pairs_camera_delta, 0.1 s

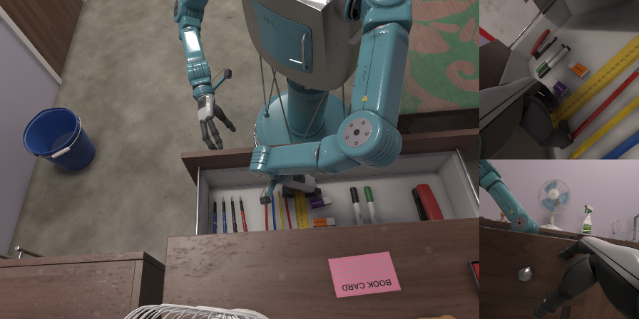R -42 -66 984, 56 79 26, -35 51 -78, 96, tips 15 -12 123, 21 102 126, 4 107 125. L 181 111 990, 8 49 87, -100 4 7, 18, tips 16 -22 107, 17 -67 108, 6 -44 72. Camera 930, -11 -48 -87

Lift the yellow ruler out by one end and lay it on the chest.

R: position x=+0 y=+1 z=+0 thumb thumb_x=+0 thumb_y=+0 thumb_z=+0 index index_x=-1 index_y=+3 index_z=-1 middle middle_x=+0 middle_y=+0 middle_z=+0 | L: position x=+1 y=-2 z=-3 rotation rx=+0.2 ry=+1.0 rz=-0.7 grip=-15 thumb thumb_x=+1 thumb_y=-8 thumb_z=-3 index index_x=+1 index_y=+9 index_z=-3 middle middle_x=+0 middle_y=+0 middle_z=-3
